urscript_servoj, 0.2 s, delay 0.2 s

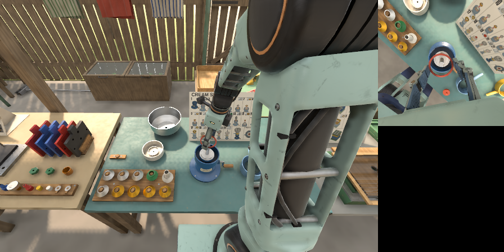R joints -25 14 -24 124 17 42 -73, 420 48 237, 5 9 -99, 89 -46 0, 70. Torso joints 421. Base. Camera 0 135 766, 69 0 -73, 0 -100 0
servoj([-0.4433, 0.2420, -0.4257, 2.1649, 0.2899, 0.7254, -1.2707])
rq_move(125)
set_torso([0.421])
set_base([0.000, 0.000, 0.0000])

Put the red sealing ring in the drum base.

servoj([-0.4599, 0.2813, -0.4510, 2.1758, 0.3366, 0.6892, -1.3172])
rq_move(134)
